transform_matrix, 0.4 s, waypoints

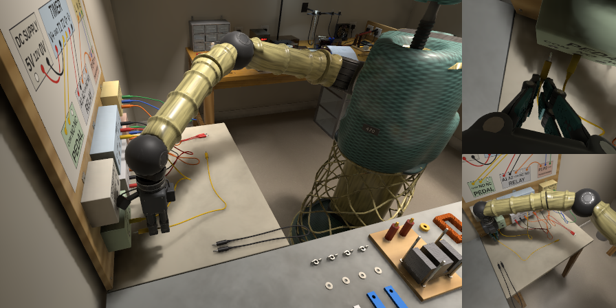R 988 -194 93, 2 -1 -100, -46 -89 0, 10. Base. Camera 1171 255 676, -56 -57 -61, -73 69 3
matrix: 0.890 -0.456 0.022 0.988 -0.456 -0.890 -0.014 -0.194 0.026 0.002 -1.000 0.093; gripper: 0.010
base: 0.000 0.000 0.000

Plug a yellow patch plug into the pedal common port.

matrix: 0.890 -0.456 0.027 1.000 -0.456 -0.890 -0.015 -0.200 0.031 0.001 -1.000 0.094; gripper: 0.005
